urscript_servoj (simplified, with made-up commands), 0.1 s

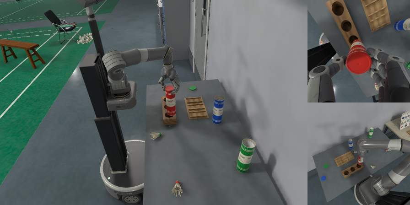R joints 85 48 106 132 155 -86 -79, 418 -19 324, 4 -1 -100, 88 -48 4, 64, tips 0 -45 175, 30 31 178, 0 42 178, -30 29 178. Torso joints 776. Base. Camera 351 -1265 1133, -4 81 -59, 100 -2 -9
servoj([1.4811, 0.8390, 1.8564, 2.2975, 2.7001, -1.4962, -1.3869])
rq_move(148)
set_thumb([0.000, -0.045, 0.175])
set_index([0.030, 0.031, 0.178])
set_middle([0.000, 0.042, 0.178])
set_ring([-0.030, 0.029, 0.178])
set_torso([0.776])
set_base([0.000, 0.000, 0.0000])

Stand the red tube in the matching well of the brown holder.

servoj([1.4850, 0.8241, 1.8581, 2.3753, 2.6742, -1.4265, -1.3154])
rq_move(174)
set_thumb([0.000, -0.024, 0.171])
set_index([0.030, 0.020, 0.175])
set_middle([0.000, 0.031, 0.177])
set_ring([-0.030, 0.018, 0.176])
